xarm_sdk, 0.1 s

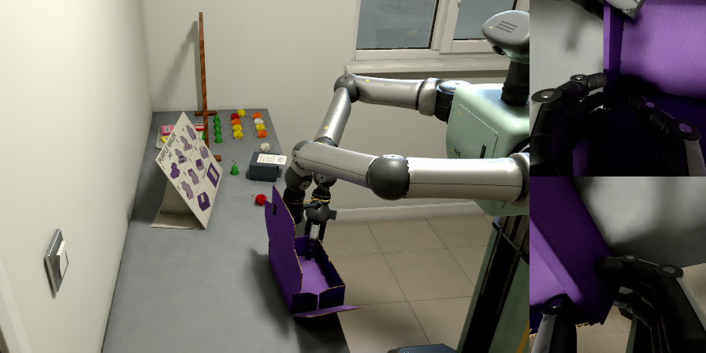R 496 -165 32, 16 23 -96, -29 -92 -27, 7, tips 0 -21 148, 23 -9 131, 0 4 142, -23 -5 136. L 594 -119 111, 10 -20 -97, -12 97 -21, 24, tips 0 21 145, 23 -21 147, 0 -20 147, -23 -20 146. Base. Camera 804 1051 981, -11 -86 -49, -99 12 1
right.set_servo_cartesian([495.7, -165.1, 31.9, -164.4, -4.9, -18.9])
right.set_gripper_position(45)
right.move_thumb(0.0, -20.8, 148.1)
right.move_index(23.0, -8.6, 131.1)
right.move_middle(0.0, 3.6, 141.8)
right.move_ring(-23.0, -5.3, 136.3)
left.set_servo_cartesian([593.9, -118.7, 110.6, -167.6, 3.9, -171.8])
left.set_gripper_position(162)
left.move_thumb(0.0, 21.5, 145.0)
left.move_index(23.0, -20.6, 146.7)
left.move_middle(0.0, -20.3, 146.7)
left.move_ring(-23.0, -20.0, 146.4)
base.move(0.0, 0.0, 0.0)

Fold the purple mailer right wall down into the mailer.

right.set_servo_cartesian([495.7, -165.2, 31.0, -164.6, -4.9, -18.9])
right.set_gripper_position(0)
right.move_thumb(0.0, -9.0, 144.9)
right.move_index(23.0, -18.0, 122.9)
right.move_middle(0.0, -6.5, 136.3)
right.move_ring(-23.0, -5.4, 136.4)
left.set_servo_cartesian([592.8, -118.7, 110.0, -167.6, 3.9, -171.8])
left.set_gripper_position(163)
left.move_thumb(0.0, 21.4, 145.1)
left.move_index(23.0, -20.5, 146.8)
left.move_middle(0.0, -20.1, 146.8)
left.move_ring(-23.0, -20.0, 146.3)
base.move(0.0, -0.1, 0.0)
